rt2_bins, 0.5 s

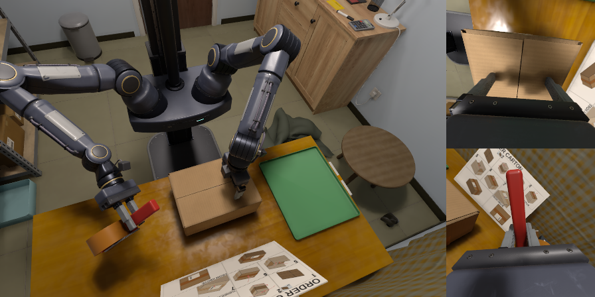R 591 -255 220, 91 29 -29, 41 -63 66, 22. L 525 67 137, 0 -8 -100, 100 3 0, 109. Base. Camera 822 -126 918, -47 23 -85, 34 94 7

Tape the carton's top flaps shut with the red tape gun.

0 117 131 147 195 126 98 255 128 128 128 128 128 128 1 128 128 128
